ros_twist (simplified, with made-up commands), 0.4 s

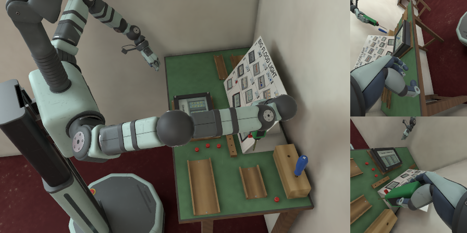R 576 -351 1069, 7 -1 -100, 22 98 0, 35, tips 13 14 104, 17 62 105, 4 61 105, -10 59 102. L 475 304 853, 20 -3 -98, -16 99 -6, 20, tips 14 -17 90, 14 -62 91, 5 -37 62, -8 -34 56. Base. Camera 104 -803 1869, 24 59 -77, 88 -46 -8

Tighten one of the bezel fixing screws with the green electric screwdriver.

right_twist: {linear: {x: -0.012, y: 0.080, z: -0.006}, angular: {x: 0.01, y: 0.01, z: -0.26}}
right_gripper: {position: 0.021}
right_thumb: {thumb_x: 0.000, thumb_y: 0.000, thumb_z: 0.000}
right_index: {index_x: 0.000, index_y: 0.000, index_z: 0.000}
right_middle: {middle_x: 0.000, middle_y: 0.000, middle_z: 0.000}
right_ring: {ring_x: 0.000, ring_y: 0.000, ring_z: 0.000}
left_twist: {linear: {x: -0.001, y: -0.001, z: 0.001}, angular: {x: 0.00, y: 0.00, z: 0.00}}
left_gripper: {position: 0.020}
left_thumb: {thumb_x: 0.000, thumb_y: 0.000, thumb_z: 0.000}
left_index: {index_x: 0.000, index_y: 0.000, index_z: 0.000}
left_middle: {middle_x: 0.000, middle_y: 0.000, middle_z: 0.000}
left_ring: {ring_x: 0.000, ring_y: 0.000, ring_z: 0.000}
cmd_vel: {linear: {x: 0.000, y: 0.000}, angular: {z: 0.000}}
